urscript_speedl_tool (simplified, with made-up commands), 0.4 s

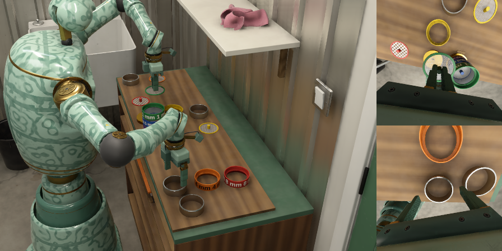R -46 999 1230, 0 100 -1, 53 -1 -85, 97. L -138 900 1670, 0 100 1, 30 1 -95, 11. Base. Camera 1076, 0 55 84, 100 0 0

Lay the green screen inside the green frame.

right: speedl(in_tool([0.000, 0.000, 0.000, 0.00, 0.00, 0.00]), a=5)
right: rq_move(31)
left: speedl(in_tool([-0.059, 0.175, -0.015, 0.00, 0.00, 0.00]), a=5)
left: rq_move(255)
set_base([0.000, 0.000, 0.000])
